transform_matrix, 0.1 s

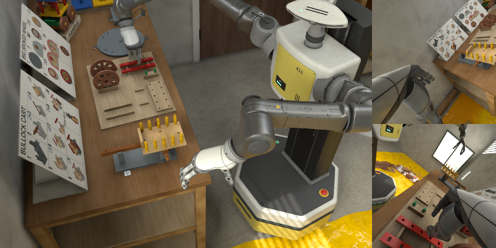R 571 -509 88, 1 5 -100, 19 98 5, 13, tips 15 30 134, 17 72 136, 7 47 80, -11 43 71. L 688 319 293, 0 0 -100, -86 52 0, 104, tips 9 10 133, 25 -112 135, 7 -113 135, -11 -113 131. Base. Camera 996 826 1174, -29 -60 -74, -88 47 -3
right matrix: -0.981 0.192 0.014 0.571 0.192 0.980 0.049 -0.509 -0.005 0.051 -0.999 0.088; gripper: 0.013; thumb: 0.015 0.030 0.134; index: 0.017 0.072 0.136; middle: 0.007 0.047 0.080; ring: -0.011 0.043 0.071
left matrix: -0.516 -0.856 0.003 0.688 -0.856 0.517 0.004 0.319 -0.005 -0.001 -1.000 0.293; gripper: 0.104; thumb: 0.009 0.010 0.133; index: 0.025 -0.112 0.135; middle: 0.007 -0.113 0.135; ring: -0.011 -0.113 0.131
base: 0.000 0.000 0.000

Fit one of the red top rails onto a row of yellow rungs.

right matrix: -0.984 0.180 0.005 0.569 0.180 0.983 0.030 -0.525 0.001 0.030 -1.000 0.070; gripper: 0.014; thumb: 0.016 0.030 0.134; middle: 0.006 0.047 0.080
left matrix: -0.517 -0.856 0.002 0.688 -0.856 0.517 0.003 0.319 -0.004 -0.001 -1.000 0.293
